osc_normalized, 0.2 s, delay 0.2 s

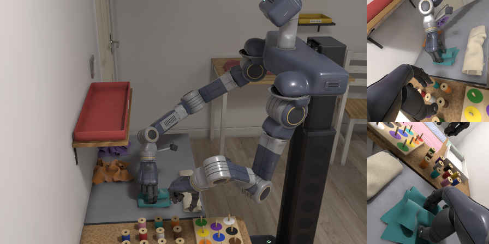R 520 74 18, 3 1 -100, -1 100 1, 44, tips 15 15 124, 24 75 125, 6 74 125, -10 40 66, -21 38 60. L 416 283 142, 7 -7 -100, -70 70 -10, 44, tips 15 -17 124, 24 -77 125, 7 -77 125, -10 -40 66, -21 -39 59. Base. Camera 508 1289 942, -8 -89 -44, -100 9 0

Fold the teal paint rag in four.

[-0.001, -0.007, -0.002, 0.000, 0.000, 0.000, -0.15, 0.001, -0.009, 0.006, 0.000, 0.013, 0.000, 0.000, 0.012, 0.000, 0.000, 0.000, 0.000, 0.000, 0.000, 0.000, 0.000, 0.000, 0.000, 0.000, 0.000, 0.000, 0.07, 0.000, 0.000, 0.000, 0.000, 0.000, 0.000, 0.000, 0.000, 0.000, 0.000, 0.000, 0.000, 0.000, 0.000, 0.000, 0.000, 0.000, 0.000]
